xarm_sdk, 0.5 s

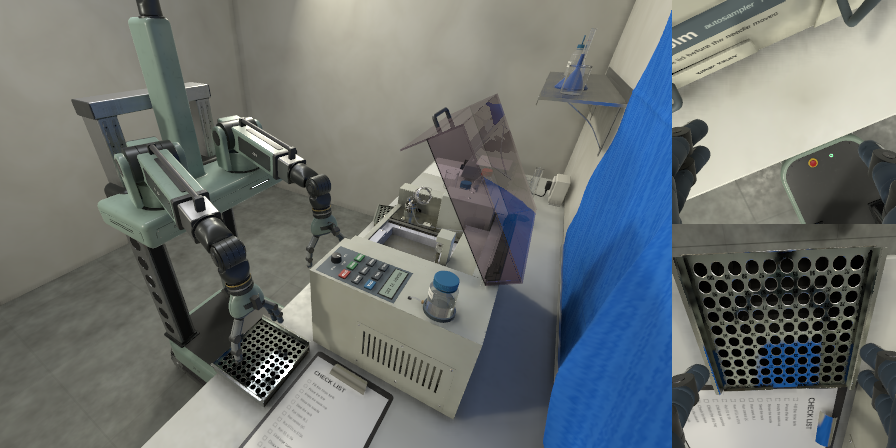R 555 -298 99, 20 0 -98, -1 100 0, 121, tips 0 -70 146, 12 68 147, -12 68 146. L 532 53 112, 17 -5 -98, -45 -89 -3, 121, tips 0 70 146, 12 -68 147, -12 -68 147. Camera 997 -640 760, -45 72 -53, 85 53 1
right.set_servo_cartesian([555.1, -298.4, 99.2, -179.9, 11.7, -179.5])
right.set_gripper_position(816)
right.move_thumb(0.0, -69.8, 145.5)
right.move_index(11.5, 68.4, 146.9)
right.move_middle(-11.5, 68.2, 146.5)
left.set_servo_cartesian([531.8, 53.2, 111.7, -178.3, -9.9, -26.8])
left.set_gripper_position(815)
left.move_thumb(0.0, 69.6, 145.7)
left.move_index(11.5, -68.3, 146.7)
left.move_middle(-11.5, -68.4, 146.6)

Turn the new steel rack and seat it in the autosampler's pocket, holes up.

right.set_servo_cartesian([555.2, -297.3, 89.2, -180.0, 12.1, -179.7])
right.move_thumb(0.0, -69.1, 145.4)
right.move_index(11.5, 68.7, 147.5)
right.move_middle(-11.5, 68.6, 146.4)
left.set_servo_cartesian([522.5, 193.3, 122.4, -178.5, -9.6, -37.6])
left.move_thumb(0.0, 69.5, 145.8)
left.move_index(11.5, -68.9, 146.9)
left.move_middle(-11.5, -68.8, 146.5)
